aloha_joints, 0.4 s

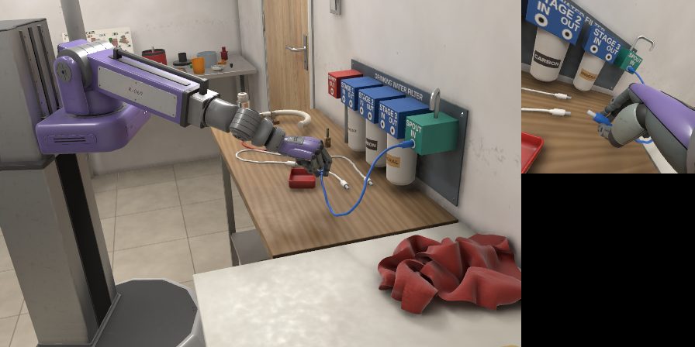R joints 23 75 24 47 -25 -42, 680 -177 893, 40 13 -91, 90 -23 36, 9, tips 16 35 122, 24 60 122, 7 58 123, -8 29 64, -17 31 56. Torso joints 660. Base. Camera 639 -1327 1415, -9 91 -41, 100 7 -6
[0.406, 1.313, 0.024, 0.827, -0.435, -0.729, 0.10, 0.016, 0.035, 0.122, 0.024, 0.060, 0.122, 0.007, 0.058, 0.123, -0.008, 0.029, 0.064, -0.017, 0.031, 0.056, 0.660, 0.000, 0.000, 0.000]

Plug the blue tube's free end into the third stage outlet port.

[0.283, 1.384, 0.037, -0.097, -0.439, 0.528, 0.00, 0.018, 0.056, 0.113, 0.022, 0.051, 0.120, 0.005, 0.046, 0.118, -0.008, 0.029, 0.063, -0.017, 0.031, 0.057, 0.660, 0.000, 0.000, 0.000]
